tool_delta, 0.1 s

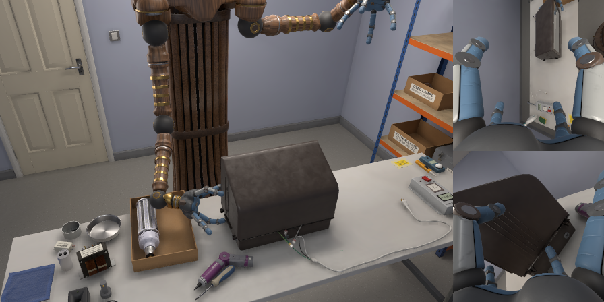R -15 1044 1130, 98 -3 -20, 3 100 1, 132, tips 0 -76 179, 146 0 158, 1 75 179, -145 0 157. L 596 391 1551, -32 69 -64, -83 13 55, 195, tips 0 110 179, 110 0 179, 0 -110 179, -110 0 179. Camera 1197, 0 55 83, 100 -1 0

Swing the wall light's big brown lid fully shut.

R503491494497500500501t500500500i500500500m500500500r500500500 L500500500
